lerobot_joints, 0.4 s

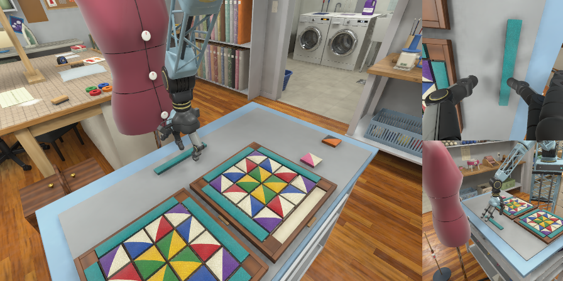R joints 10 64 -26 81 36 42 -17, 757 -345 71, 1 0 -100, 83 -55 1, 62, tips 0 -44 175, 30 123 158, 0 42 178, -30 125 156. Torso joints 663. Base. Camera 499 240 563, 22 -78 -58, -97 -24 -5
{"j1.pos": 10.3, "j2.pos": 64.5, "j3.pos": -25.9, "j4.pos": 81.2, "j5.pos": 36.1, "j6.pos": 42.0, "j7.pos": -16.5, "grip.pos": 41, "thumb_x.pos": 0.0, "thumb_y.pos": -44.1, "thumb_z.pos": 175.5, "index_x.pos": 30.3, "index_y.pos": 123.3, "index_z.pos": 158.3, "middle_x.pos": 0.0, "middle_y.pos": 41.7, "middle_z.pos": 178.2, "ring_x.pos": -30.3, "ring_y.pos": 125.2, "ring_z.pos": 156.3, "t1.pos": 663.4, "forward.pos": 0.0, "left.pos": 0.0, "turn_left.pos": 0.0}

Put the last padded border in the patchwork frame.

{"j1.pos": 11.3, "j2.pos": 69.5, "j3.pos": -26.8, "j4.pos": 71.5, "j5.pos": 35.5, "j6.pos": 46.8, "j7.pos": -13.7, "grip.pos": 42, "thumb_x.pos": 0.0, "thumb_y.pos": -44.7, "thumb_z.pos": 175.5, "index_x.pos": 30.3, "index_y.pos": 124.9, "index_z.pos": 156.7, "middle_x.pos": 0.0, "middle_y.pos": 42.0, "middle_z.pos": 178.2, "ring_x.pos": -30.3, "ring_y.pos": 126.1, "ring_z.pos": 156.2, "t1.pos": 663.3, "forward.pos": 0.0, "left.pos": 0.0, "turn_left.pos": 0.0}
